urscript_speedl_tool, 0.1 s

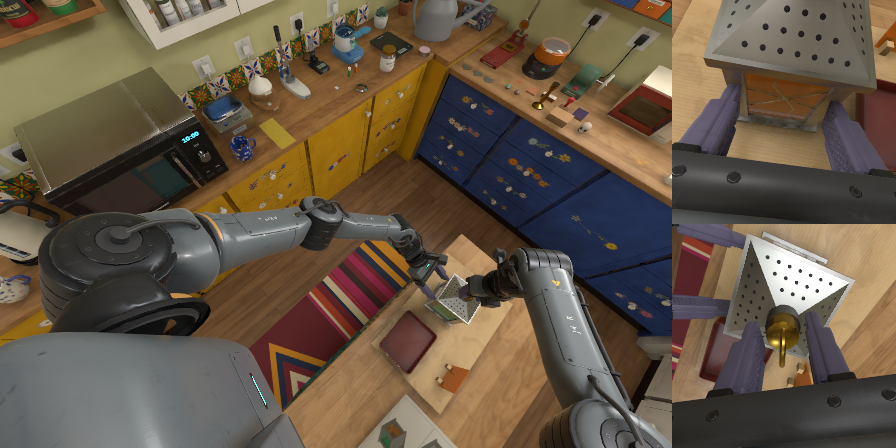R 394 756 127, 0 100 0, 99 0 -15, 39. L 341 855 172, 60 60 -52, -66 0 -75, 74. Base. Camera 958, 0 90 43, 100 0 0

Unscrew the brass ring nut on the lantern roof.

speedl(in_tool([0.000, 0.000, 0.000, 0.02, 0.02, 2.01]), a=5) # right
rq_move(150) # right
speedl(in_tool([0.000, 0.000, 0.000, 0.00, 0.00, 0.00]), a=5) # left
rq_move(54) # left
set_base([0.000, 0.000, 0.00])
